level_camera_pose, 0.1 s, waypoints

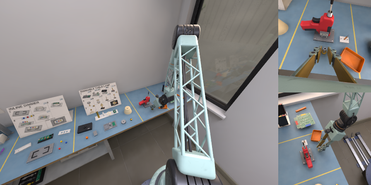R 170 809 810, -26 83 50, 89 0 46, 28. Camera 866, 0 59 81, 100 0 0
R543702453474583550589500546028

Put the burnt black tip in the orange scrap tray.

R543701453474583549588500547028
